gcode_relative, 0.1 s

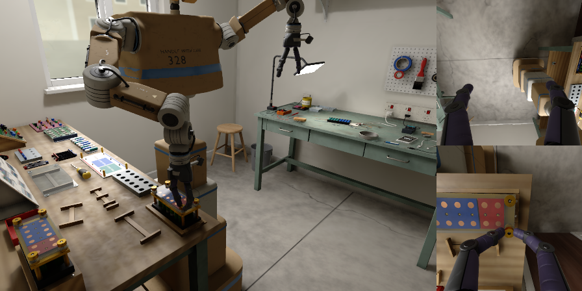R 394 -287 894, 0 0 -100, 100 -4 0, 12, tips 0 -15 145, 0 14 146. L 362 304 1242, 0 0 -100, 0 -100 0, 126, tips 0 75 146, 0 -74 147. Base. Camera 984 -708 1371, -67 65 -36, 70 72 0

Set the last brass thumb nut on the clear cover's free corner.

T1 G91 G1 X0.0 Y0.0 Z0.0 A0.0 B0.0 C-0.3 S0.0
T1 M100 (thumb) 0.0 -1.2 0.9
T1 M100 (index) 0.0 1.8 1.0
